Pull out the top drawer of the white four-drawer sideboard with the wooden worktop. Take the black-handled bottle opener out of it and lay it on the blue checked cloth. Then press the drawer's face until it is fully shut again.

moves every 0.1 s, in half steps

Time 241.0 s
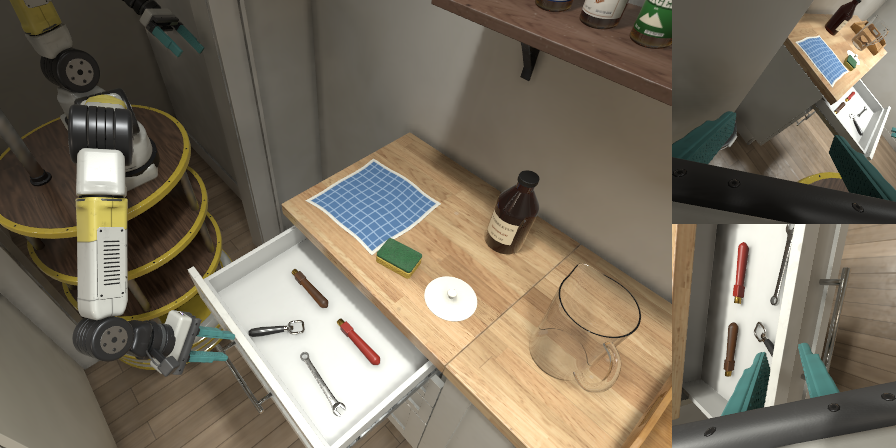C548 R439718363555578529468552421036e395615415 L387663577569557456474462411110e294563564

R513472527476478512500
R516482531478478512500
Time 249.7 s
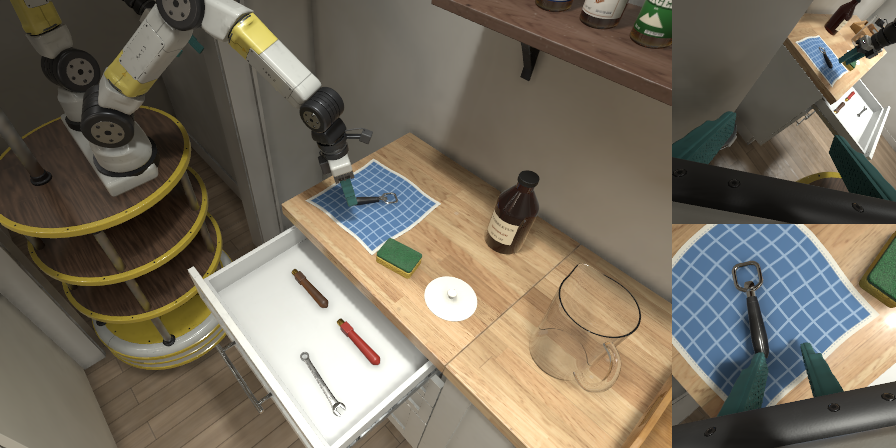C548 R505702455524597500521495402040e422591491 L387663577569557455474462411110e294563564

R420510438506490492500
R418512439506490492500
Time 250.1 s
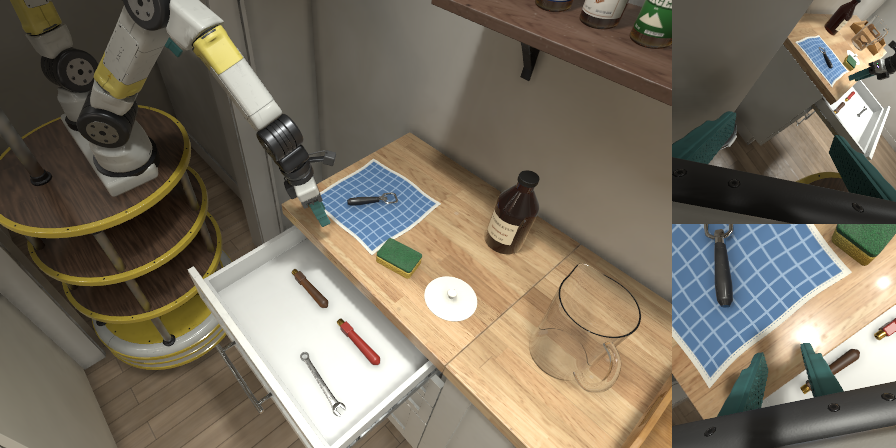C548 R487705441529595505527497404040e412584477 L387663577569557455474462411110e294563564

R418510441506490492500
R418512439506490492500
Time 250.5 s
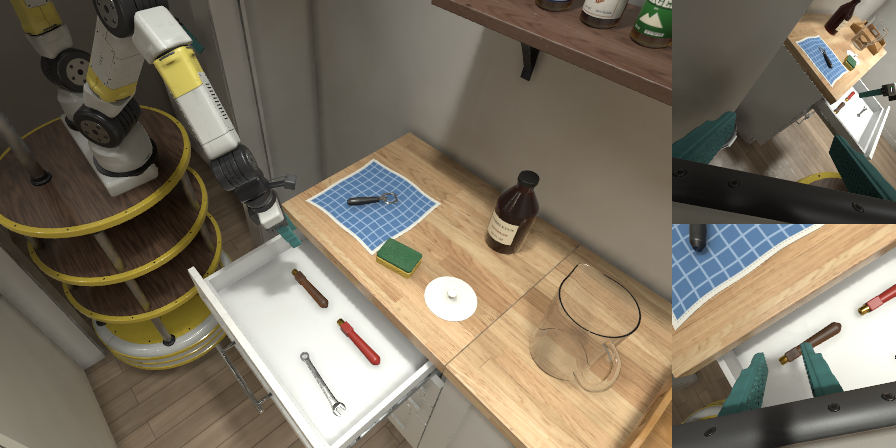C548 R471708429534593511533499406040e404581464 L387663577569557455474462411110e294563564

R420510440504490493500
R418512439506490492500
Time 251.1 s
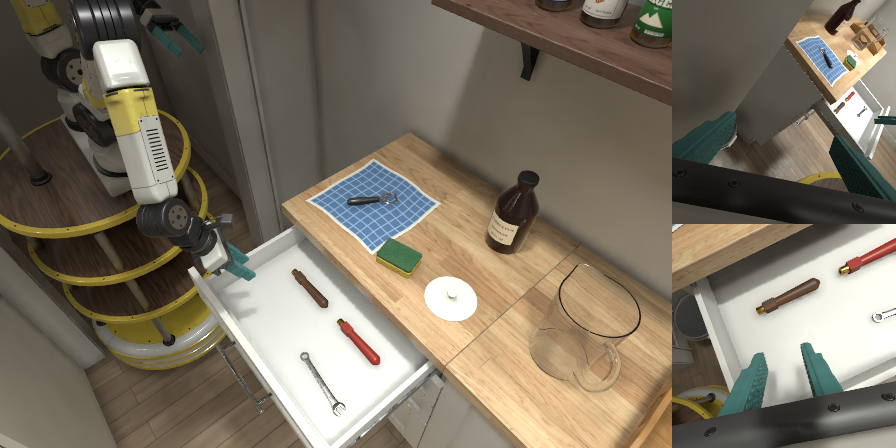C548 R442712407542589521544500410040e397585447 L387663577569557455474462411110e294563564

R418514439504490493500
R418520441506488492500
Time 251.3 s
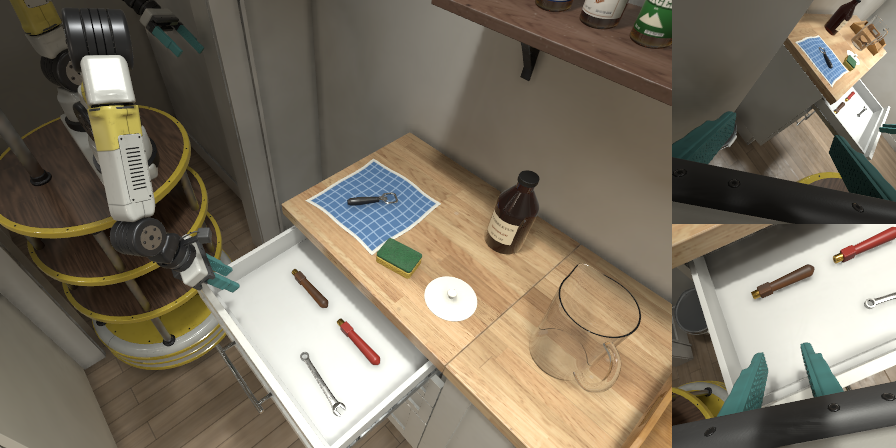C548 R434714400543587524547500412040e395588440 L387663577569557455474462411110e294563564

R423530444506488490500
R426542447506490490500
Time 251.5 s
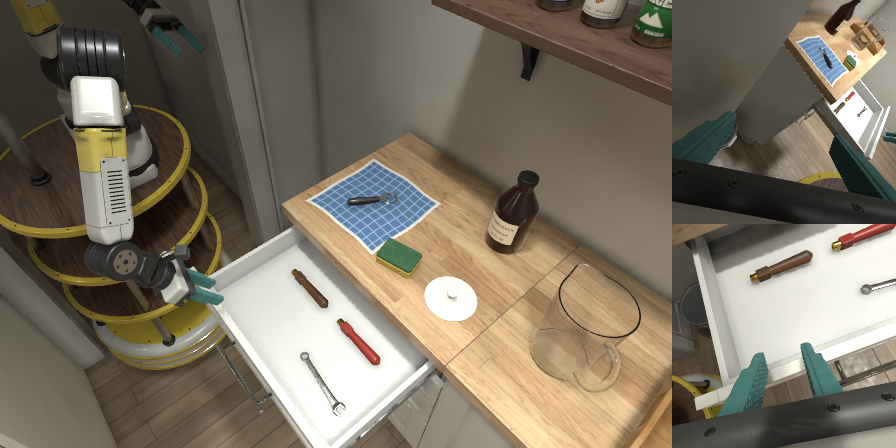C548 R425717393545585528552501414040e394594432 L387663577569557455474462411110e294563564

R434556455506488490500
R447570464506488490500
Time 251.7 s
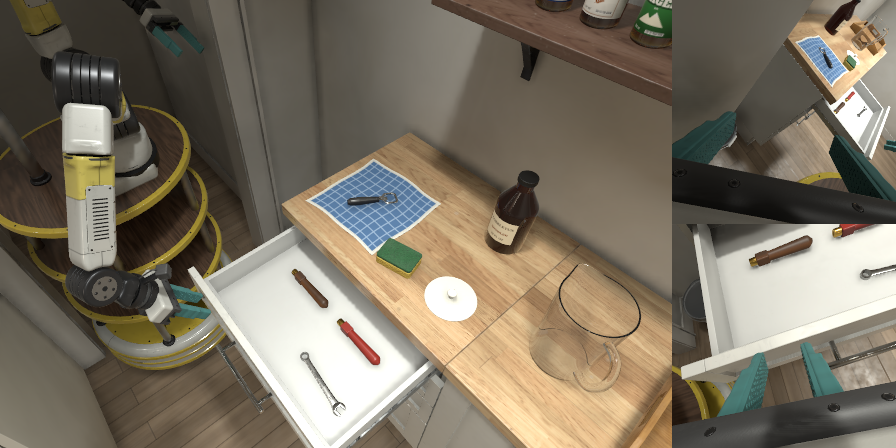C548 R418723388547582532555501417040e392601423 L387663577569557455474462411110e294563564

R463578477506490490500e479582429
R480580489506490490500e482578441
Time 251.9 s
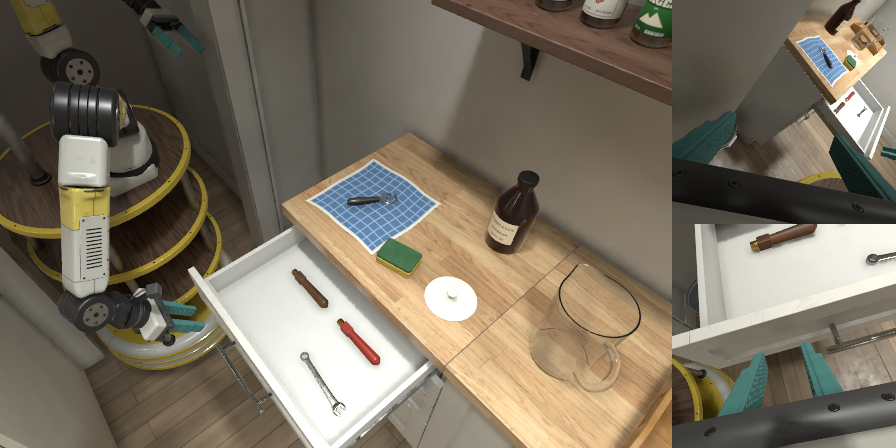C548 R414732385549579536559501419040e390611415 L387663577569557455474462411110e294563564

R491568498504492493500
R499548502501496496500
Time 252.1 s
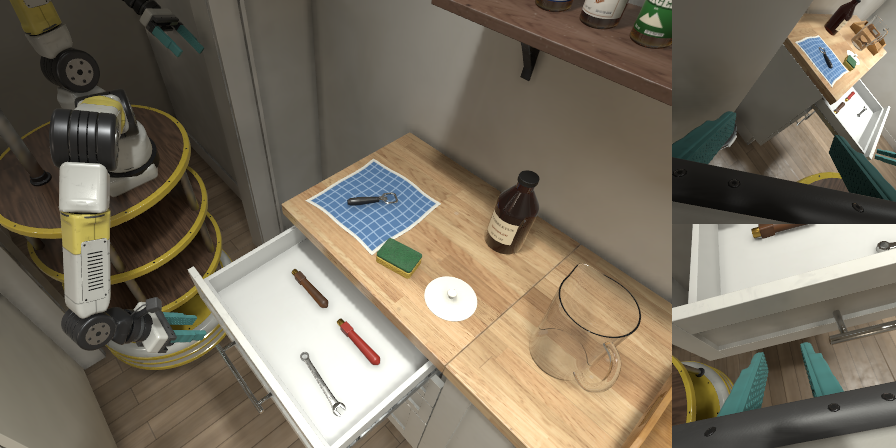C548 R413739384549578539561501421040e389619410 L387663577569557455474462411110e294563564

R501526502499498498500
hold
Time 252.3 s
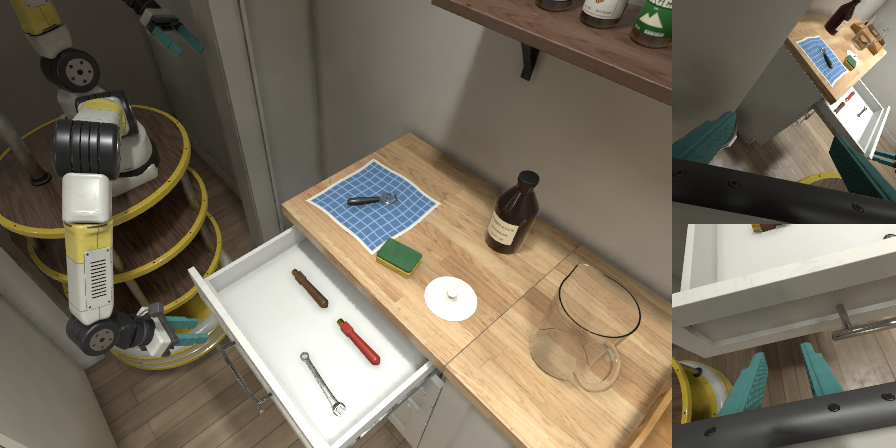C548 R413743385550577540562500422040e388621409 L387663577569557455474462411110e294563564

hold
R498498501
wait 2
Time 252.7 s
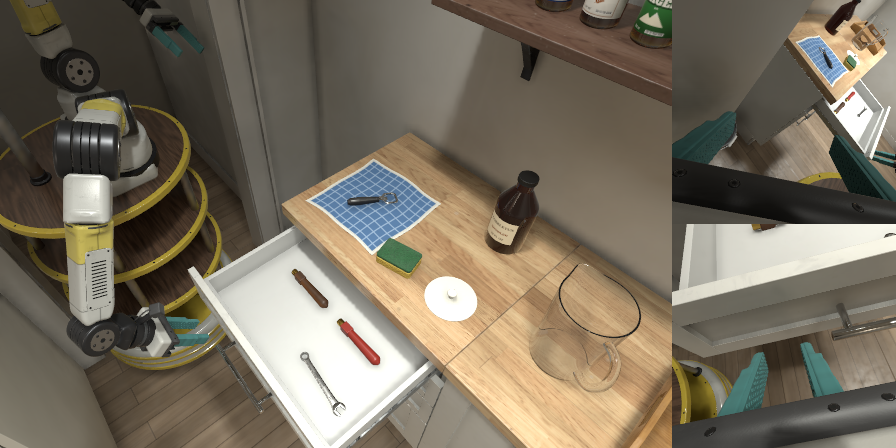C548 R413744384550577540563500422040e389621409 L387663577569557455474462411110e294563564

R506498507500500500460
R514498513
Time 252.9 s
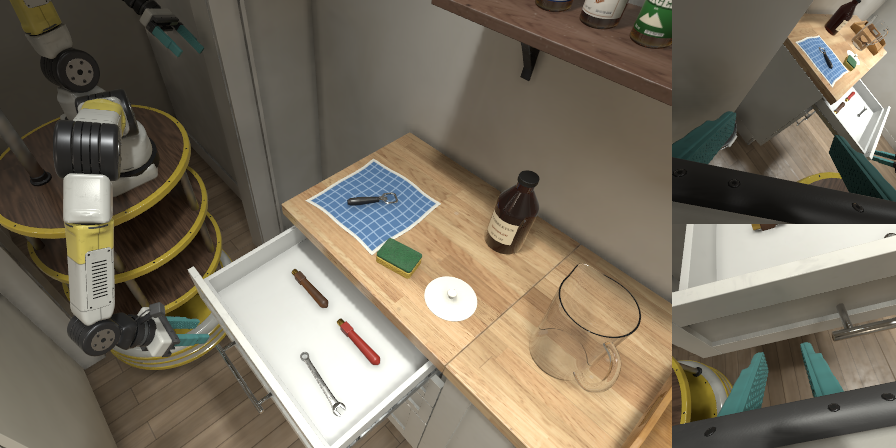C548 R414744385550577540563500422040e389621409 L387663577569557456474462411110e294563564

R521498517
R524498521
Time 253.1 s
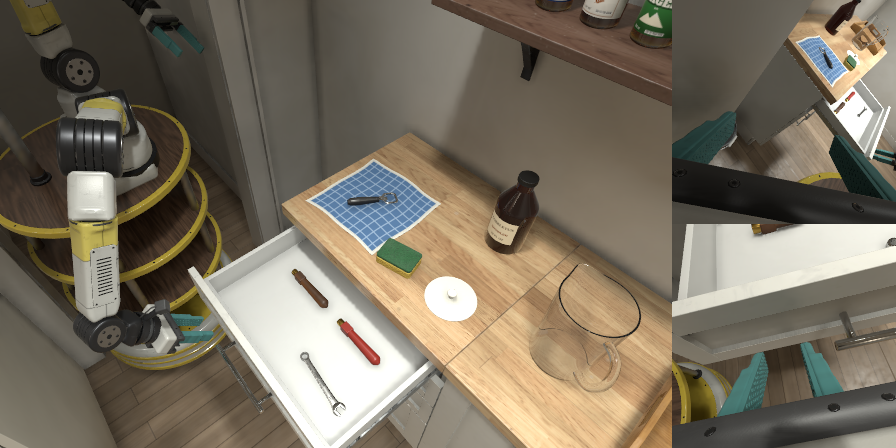C548 R416744386550577540563500422040e390620410 L387663577569557456474462411110e294563564

R530500527
R537500532
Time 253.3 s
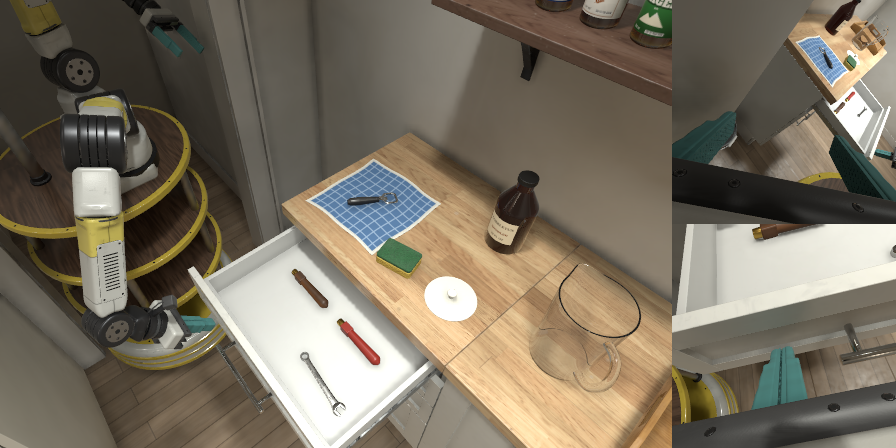C548 R420744390550577540563500422000e392619411 L387663577569557456474462411110e294563564

R542498534
R550498543
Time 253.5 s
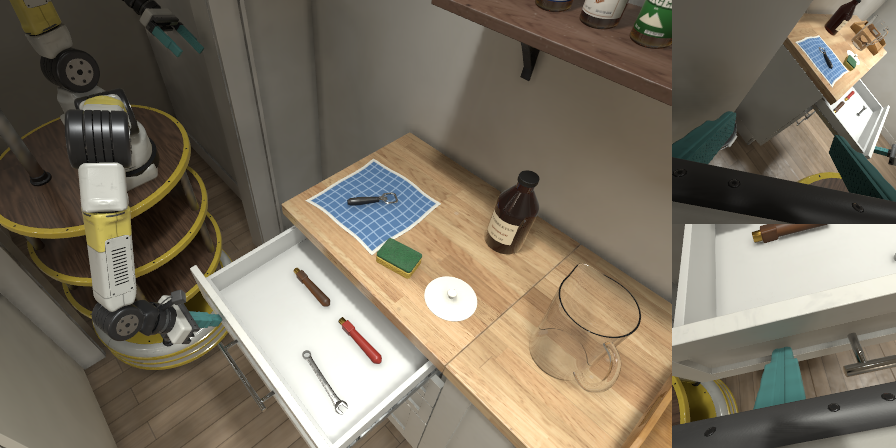C548 R422744392550577540562500422000e394618413 L387663577569557455474462411110e294563564

R558498549
R563498552 L498500501
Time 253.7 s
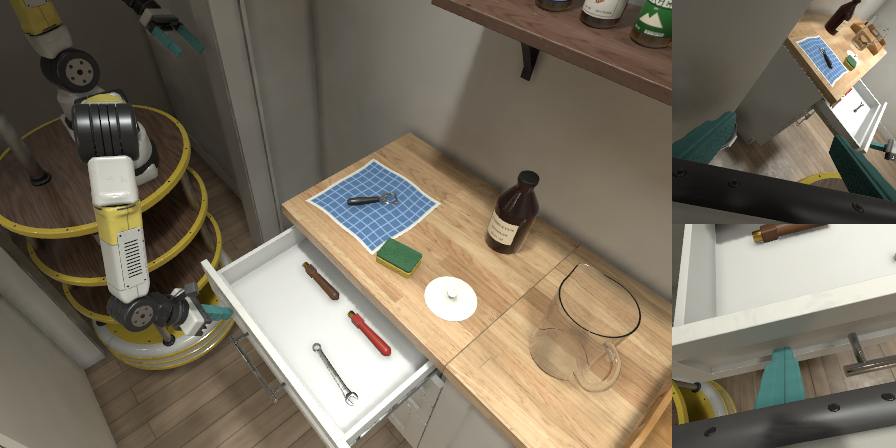C548 R430744398550577540562500422000e397616416 L387663577569557456474462411110e294563564

R569498556
R574498561501500498500
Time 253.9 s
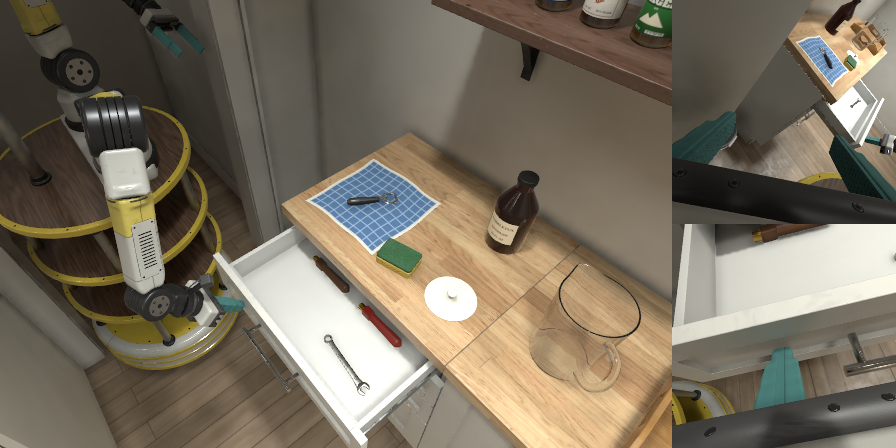C548 R437744404549577540562500422000e401615419 L387663577569557456474462411110e294563564

R576498563
R576498563
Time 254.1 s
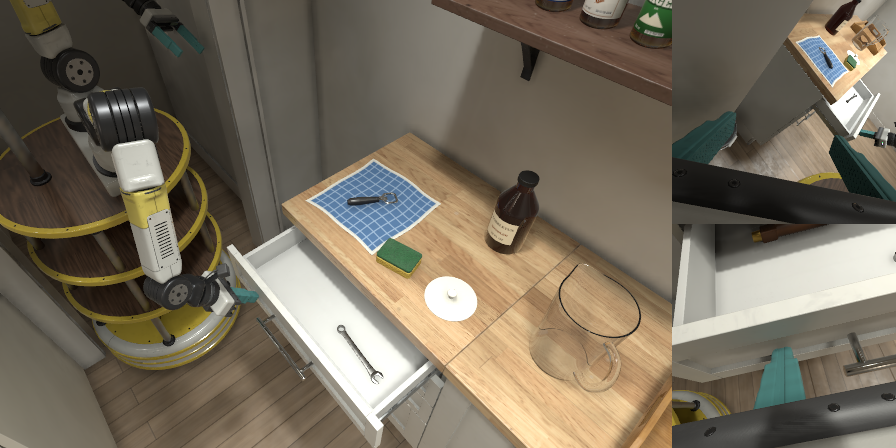C548 R446744410550577539562500422000e404613422 L387663577569557456474462411110e294563564

R574496563
R574496563
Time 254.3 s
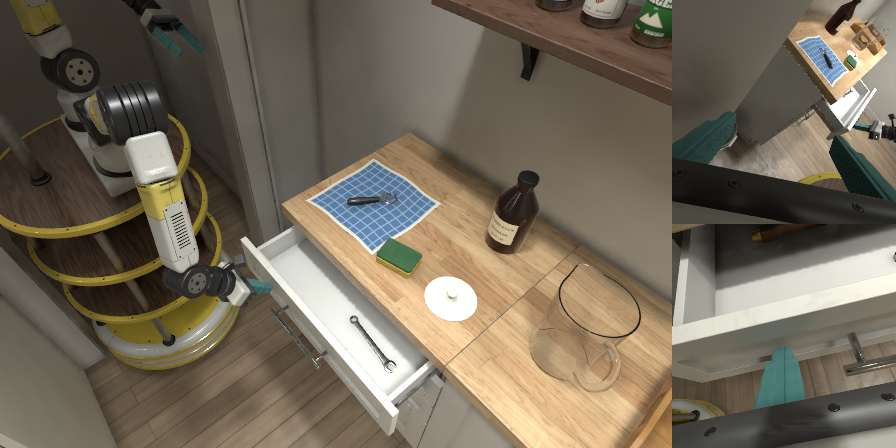C548 R454744417550577539562500422000e408612426 L387663577569557456474462411110e294563564

R572496562
R569496558
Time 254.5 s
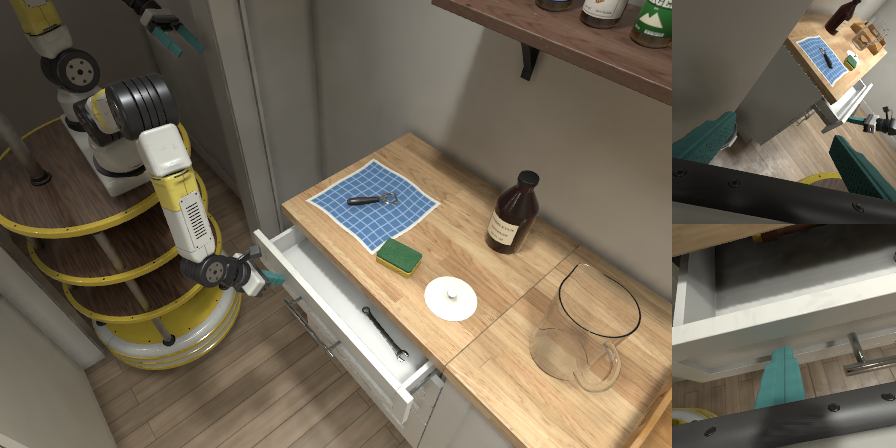C548 R462744423550577539562500422000e411612429 L387663577569557456474462411110e294563564

R564498554
R559498551
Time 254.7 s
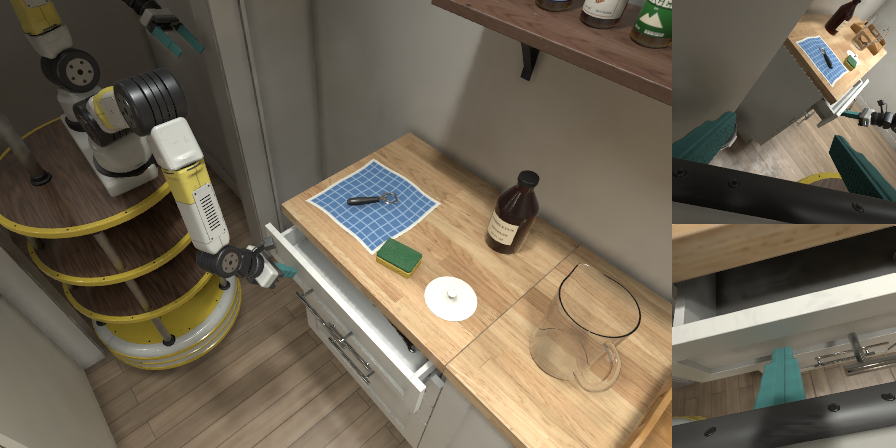C548 R469744429550577540562500422000e414612432 L387663577569557456474462411110e294563564

R553498544
R546498540
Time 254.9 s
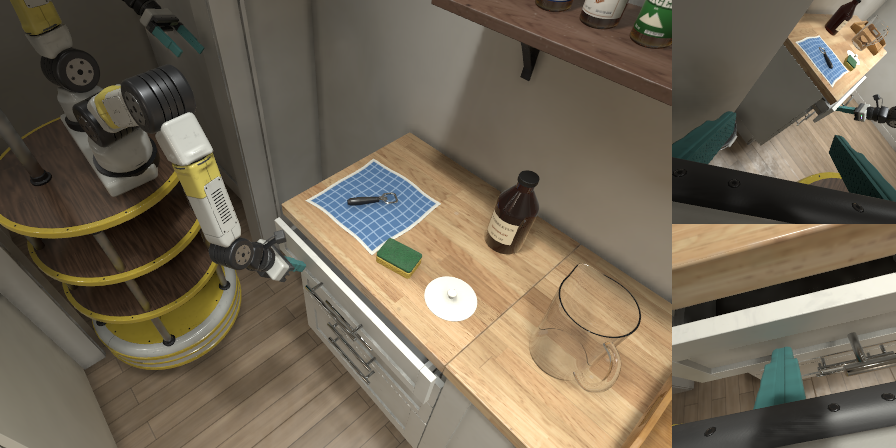C548 R474744434550577540562500422000e417612435 L387663577569557456474462411110e294563564

R540498535
R535498532
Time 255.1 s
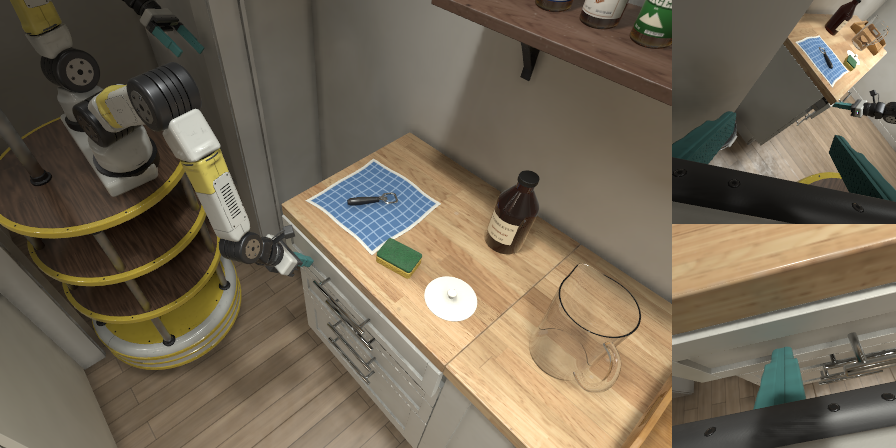C548 R479744437550577540562500422000e419612437 L387663577569557456474462411110e294563564

R530498527
R525498523
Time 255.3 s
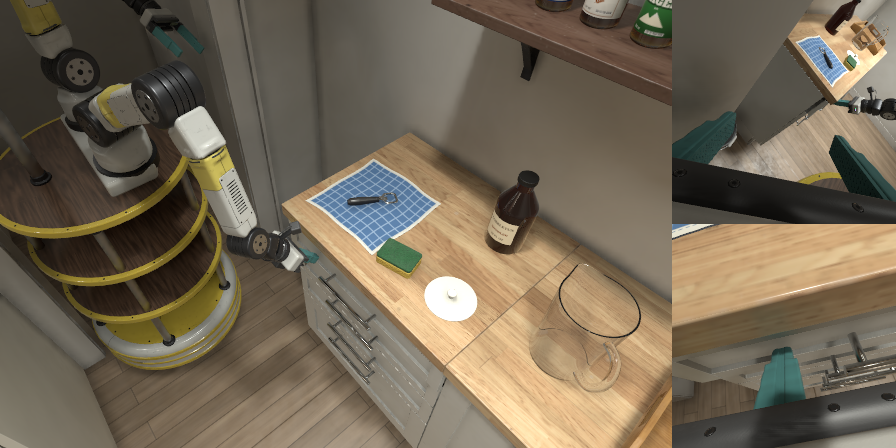C548 R482744441550577540562500422000e420613438 L387663577569557456474462411110e294563564

R516498514
R510496508
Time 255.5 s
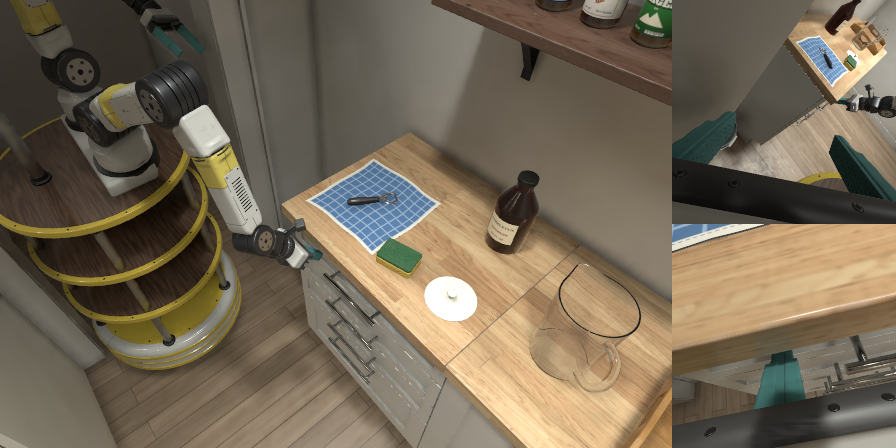C548 R485744442550577540562500422000e421613439 L387663577569557456474462411110e294563564

hold
R505496505
